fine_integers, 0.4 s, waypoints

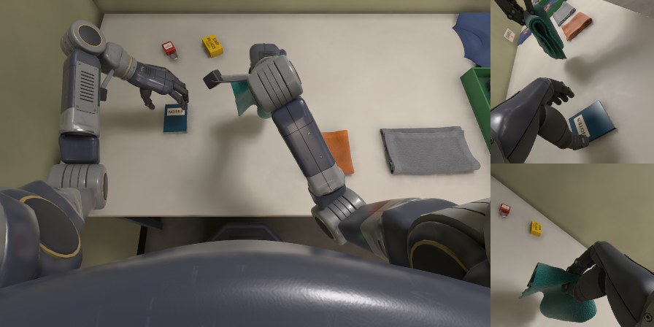R 496 -30 207, 24 0 -97, 97 0 24, 5, tips 15 30 126, 23 49 125, 5 50 126, -13 47 121, -28 49 110. L 496 224 97, 0 0 -100, -5 100 0, 76, tips 15 -2 125, 21 -92 126, 4 -92 126, -13 -93 122, -28 -94 107. Base. Head 0 69. Camera 90 1 683, 36 0 -93, 0 -100 0
49603,-2968,20728,20956,20909,2609,462,1520,3005,12577,2284,4946,12545,476,4987,12569,-1258,4689,12137,-2806,4926,10965,49612,22417,9716,708,-31377,53,7582,1493,-153,12467,2131,-9241,12587,382,-9230,12574,-1292,-9303,12209,-2764,-9391,10725,0,0,0,-12,11996

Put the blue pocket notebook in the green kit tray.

49600,-2970,20735,20962,20919,2594,0,1821,6622,11142,1946,3285,11810,462,4144,12109,-1244,4714,12156,-2760,4960,10965,49730,22461,6208,828,-31372,-78,9182,1476,717,12465,2141,-10113,12585,374,-10128,12584,-1299,-10186,12124,-2842,-10087,10421,-11,-2,1,-10,11995
